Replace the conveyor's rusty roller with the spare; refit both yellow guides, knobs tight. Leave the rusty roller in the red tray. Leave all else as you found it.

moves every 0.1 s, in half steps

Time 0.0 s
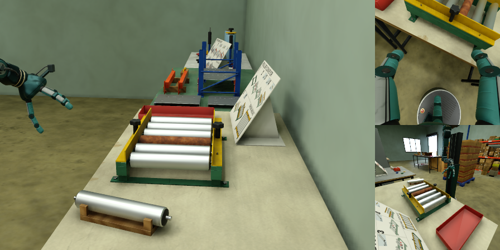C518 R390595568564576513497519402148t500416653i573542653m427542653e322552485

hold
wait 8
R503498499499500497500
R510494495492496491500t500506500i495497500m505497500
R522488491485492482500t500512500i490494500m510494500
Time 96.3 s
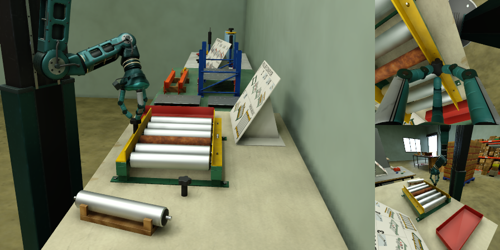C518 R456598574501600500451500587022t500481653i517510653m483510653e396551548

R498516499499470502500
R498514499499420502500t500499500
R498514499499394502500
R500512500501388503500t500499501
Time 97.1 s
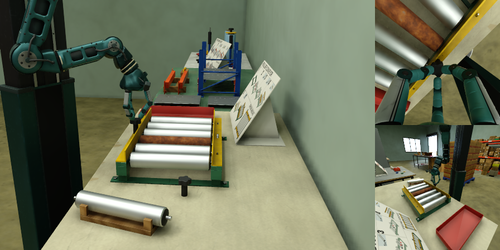C518 R455599574500600499401500489021t500483652i516509652m483510653e379545544

hold
Rt500496502
hold
R500510500t500495502i502501502m502499499
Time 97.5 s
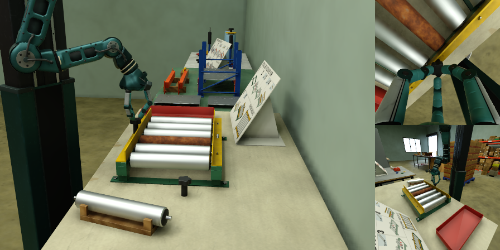C518 R455599574500600499401500486021t500482652i516509652m482510653e378545545

R500500500
R500492500502510501500
R500492500502540501500t500498501i503502502
R500494500500570500500t500502499i501500500
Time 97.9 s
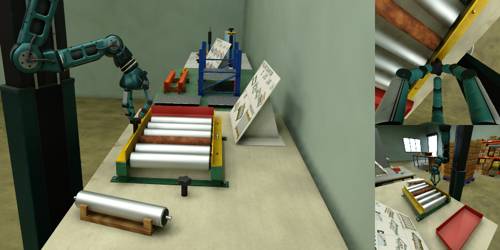C518 R455597574499600500400499506024t500478654i518510654m484509652e379545544

R502498501500590500500i499500499m499500500
R502500501501602498500
R503500503498608499500
R503500503497610501500t500501500
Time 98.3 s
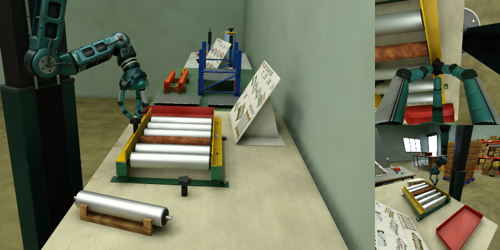C518 R456597574500600500431500572023t500480653i517510653m483510652e391549544

R501506503499584502500
R500516500499540502500
R498518499499482502500
R498512499500428500500
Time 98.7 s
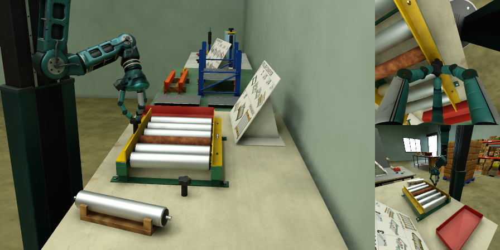C518 R456599574500600500442500581022t500481653i516509651m483510652e395550548

R499512497500396500500
R501512498500388500500
R501512498500394500500i502501502
R501512498502404501500
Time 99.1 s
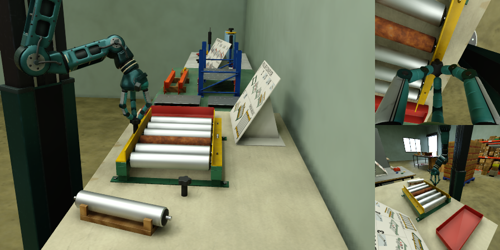C518 R455599574499600499402499517021t500481652i515509651m483510652e384547542

R503510499502416501500i503502502
R502500501501448498500
R502490501501484498500t500499500i503502503
R503490499503528499500
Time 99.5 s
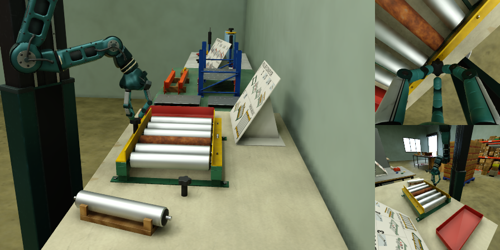C518 R455598574499600499400499490023t500481652i518510653m483510652e378545545

R503494499503566499500i500500501
R500498500500588500500i499499499
R501498503498600499500
R503500503498606499500
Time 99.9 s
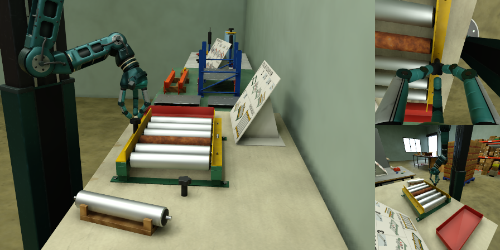C518 R455597574500600500415500553023t500480652i517510653m483510652e387548543

R503500503500606500500
R501506503500584500500
R500516500497542501500
R498518499499488502500
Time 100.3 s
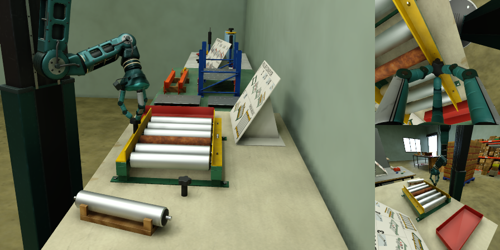C518 R456599574500600500448500586023t500480652i517510652m483510652e396551548

R498512499499436502500
R501512498500404500500
R501510496500392500500
R503510499502394501500
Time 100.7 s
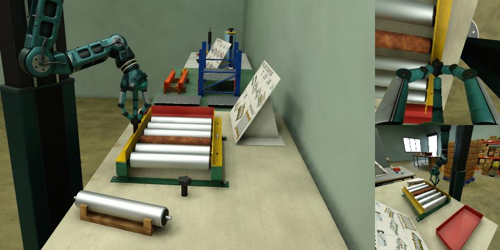C518 R455599574499600499406499535022t500481652i516509651m483510652e387548543

R503510499502404501500
R503510499503416499500t500500501i502501503
R503510499501446496500
hold
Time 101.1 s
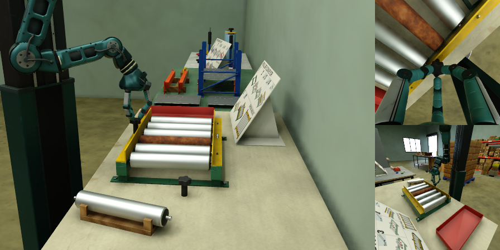C518 R455599574500600499401500487021t500481652i516509651m483510652e378545545

hold
Ri503502503
R506510502t500496500i506503503m498501500
R506500502t500489500i512507503m493504500
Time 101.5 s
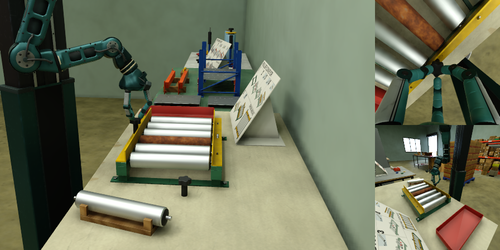C518 R455599574500600499401500486023t500479653i516509652m482510652e378545545

R504490501502502501500t500484500i517510503m490506500
R503490499502524501500t500491500i517510502m492504500
R502494501501548498500t500498500i505503499
R500498500501560498500i498499498
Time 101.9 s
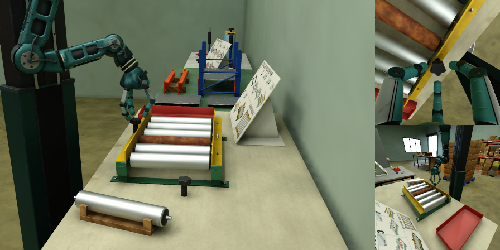C518 R456597574500600500400500509049t500468653i531518654m474515652e380546543

R500502500500558500500i495497499
R502514501500538500500
R501526503i498499500
R499526502
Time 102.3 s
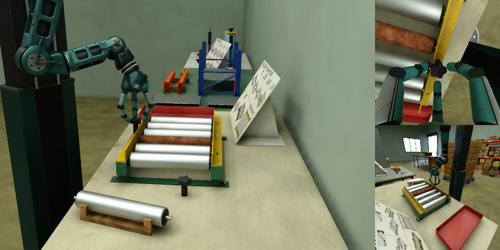C518 R456601574500600500405500531045t500469653i527516653m473515652e384547542

R498518499
hold
hold
hold
Rt500503500i497498500m502499500
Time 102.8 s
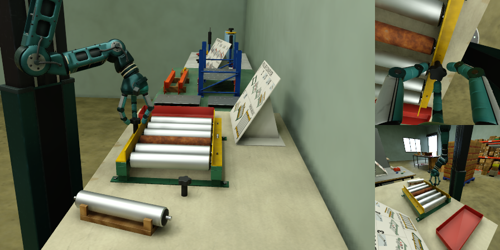C518 R455602574500600500405500531045t500469653i527516653m473515652e384547542

Rt500505500i495497500m504498500
Rt500505500i495497500
R500500500t500505500i495497500m504498501
Rt500501500i495497500m504498501
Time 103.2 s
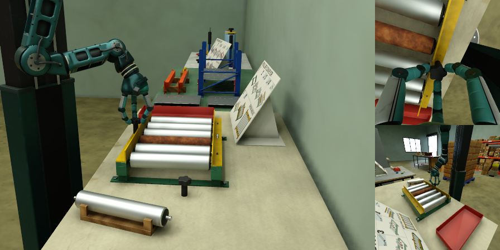C518 R456602574500600500405500531036t500473653i522513653m477513652e384547542

Ri499499499m504498500
Rt500500499m506497499
Rt500505498i494496497m504497498
Rt500511496i486492494m510494495
Rt500513495i483490492m514492493
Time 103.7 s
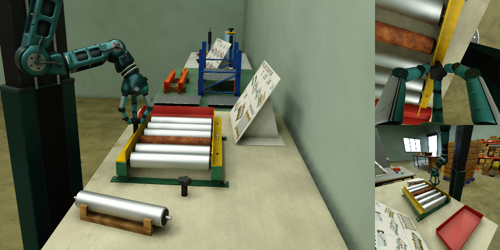C518 R456602574500600500405500531032t500475652i521512653m480511652e384547542

R500500500500496500500
R500500500500476500500i484490493
R500500500500452500500
R500500500500440500500t500512496i483490492m514492493
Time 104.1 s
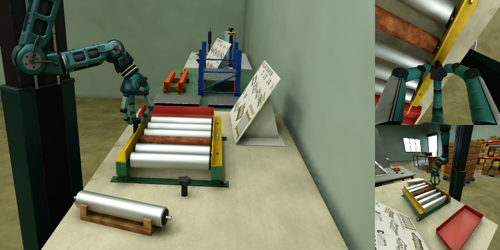C518 R456602574499600500400500508031t500475652i521512653m481511652e381546543

R500498500500442500500t500514495i481489491m516491492
R500494500501462498500t500515494i479487489m518490490
R500492500t500516494i478487489m519490490
Rt500513495i481488491m516491492
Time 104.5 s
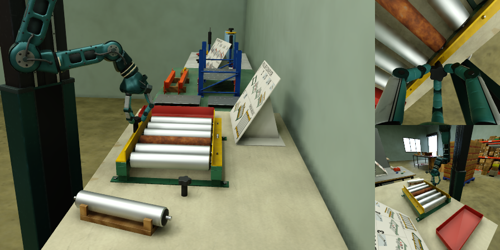C518 R456601574500600500401500486031t500475652i521512653m481511652e377545545

R500498500t500511496i485490493m513493494
Ri484490493m513493494
Rm513493494
R500498500m513493494
R500484500
R501466498
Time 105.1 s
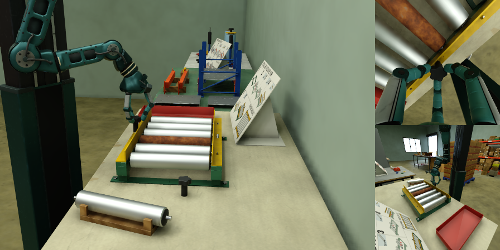C518 R456600574500600500401500486031t500475652i521512653m481511652e377545545

R507458492497510501500
R515458480495522503500
R527466458492540504500
R536478438490556505500i484489492m513494494
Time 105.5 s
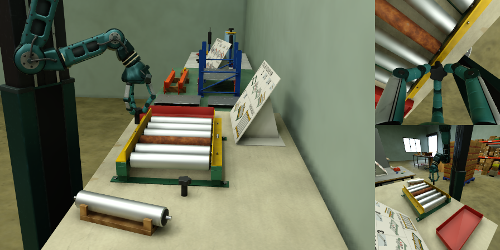C518 R458591569499600497400499502031t500475652i521512653m481511652e381547549

R538486420491564501500t500512495i483489491m514493493
R534492406494566500500t500514494i481488490m516492492
R525498396499562497500t500515494i479487489m518491491
R518504392501556496500t500516493i478486488m519491490
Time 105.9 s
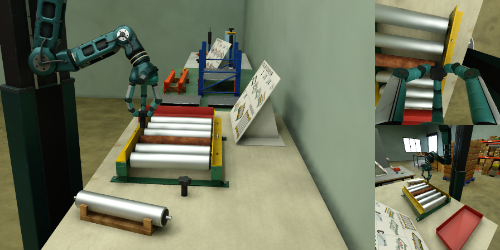C518 R465589550496600495412499547031t500475652i521512653m481511652e388550559

R508510389501552496500i478486488m519491490
R504516389501548496500i479486488m519491490
R499524392501546496500i479486489m519491491
R495530395501548496500i479486489m519491491
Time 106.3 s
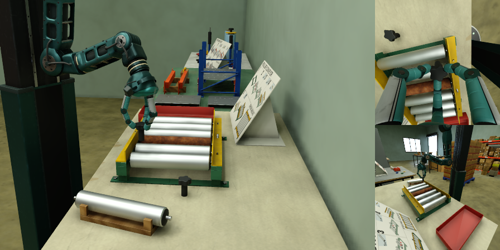C518 R466593527498600500434499575031t500476652i521512653m481511652e397551565

R487544401501552498500i479486489m519491491
R480556411498556499500i479486489m519491491
R472568427496558499500i479486488m519491490
R470576445496556499500i479486488m519491490
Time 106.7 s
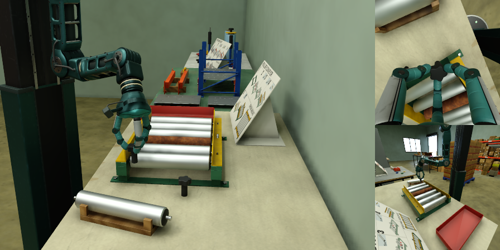C518 R463604508499600501469499595031t500476652i521512653m481511652e404552563

R476576466498540499500i479486488m519491490
R485568482498524499500i479486489m519491491
R491558495i479486489m519492491
R497548501i479486488m519492490
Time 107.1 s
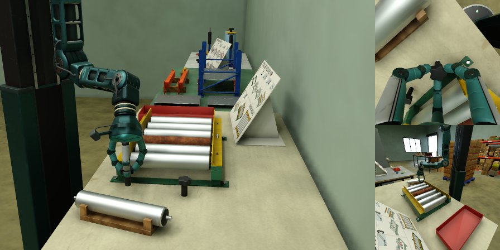C518 R459618503500600501490499599031t500476652i521512653m481511652e406552562

R500534500497500501500i479486488m519492490
R500522500t501513495i482487491m516493493
R500510500t501511496i485489493m513495495
Ri485489493m513495495
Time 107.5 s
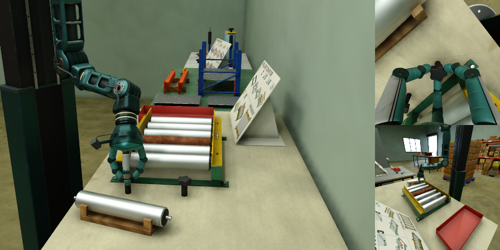C518 R459623503500600500490500599031t500475652i521512653m481511652e407552562

Rt501512495i482487490m515494493
Rt501514494i480486489m518493491
Rt501511495i484489492m514494493
Rt500504499i495496498m505498498
Rt500499500i501500500m499500500
Rt500499500i501501500m499501500
Rt500498500i501501500m498501500
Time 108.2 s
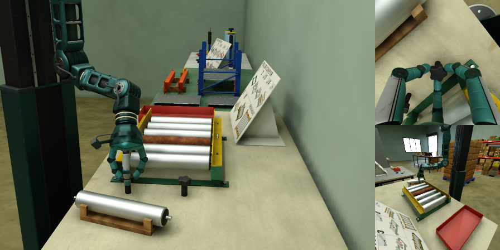C518 R459623503500600500490500599034t500474652i523513653m479512652e407552562

Rt500498500i502501500m498501500
Rt500494500i505503500m494504500
Rt500495500
Rt500498500i503502499
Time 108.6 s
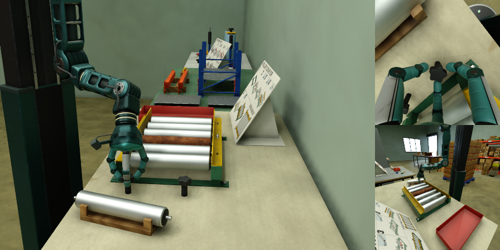C518 R459624503499600500490500599045t500469653i527515653m475515652e407552562

hold
R500498500
R500486500
R500472500
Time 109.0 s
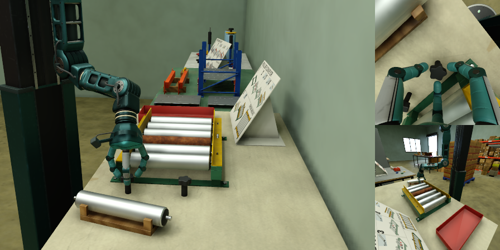C518 R459622503500600500490500599046t500469653i528516652m473516652e407552562

R500466500
R500468500
R500480500
hold
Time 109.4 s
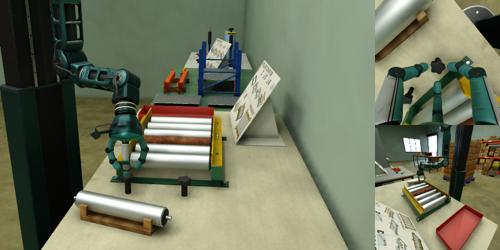C518 R459616503500600500490500599047t500469653i528516652m473516652e406552562

hold
R500500500
R502496501t500503500i498499500m502499500
R509484505500498500500t500509500i493496500m507496500
R520470511500494500500t500511500i490494500m510494500
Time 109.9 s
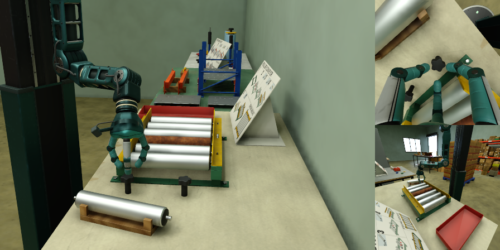C518 R460614504500600500489500599037t500475653i524514652m476514653e406552562

R530450525501490503500t500505500i491495500m506497500
R536436542501488503500t500504500i496498500m505497500
R529440565501486503500t500502499i498499499m502499499
R515454585501484504500t500508497i493496496m508495496
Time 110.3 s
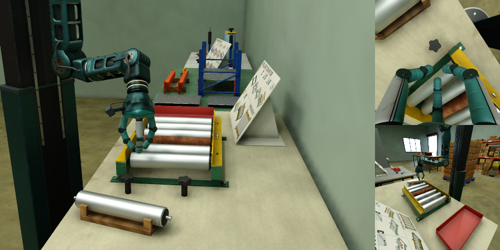C518 R466602515498600500479500598023t500481652i517510652m483510652e406552561

R501472602501484504500t500502499i498499499m503498499
R491486607503486503500t500506498i492496497m508495497
R487494607504488501500t500509496i488493494m512493494
R489498606504488501500t500497502i503502502m496502502
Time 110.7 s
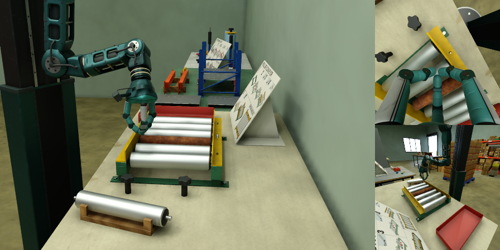C518 R465599537496600499469499595002t500489649i508504647m493504648e398552561

R491498607503488503500t500493503
R491498609503488503500
R491502609503488503500
R489508606504488501500
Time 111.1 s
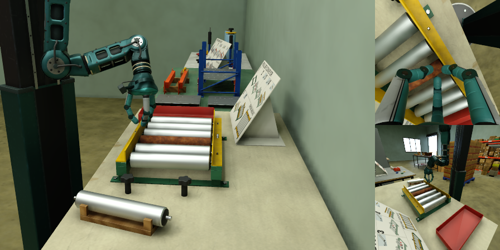C518 R463598560495600499461498592021t500481652i516509652m484509652e397551556

R489516589504490501500
R487522570501494503500
R492528544502496501500
R497534520
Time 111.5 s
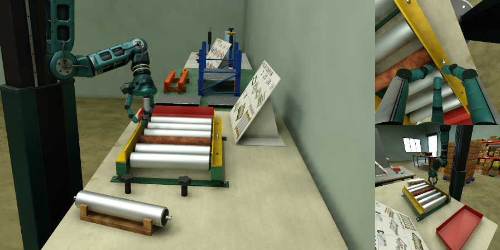C518 R461603573494600499456498590022t500481652i517510652m483510652e401552554

R498538506
R499534502
R498520499
hold
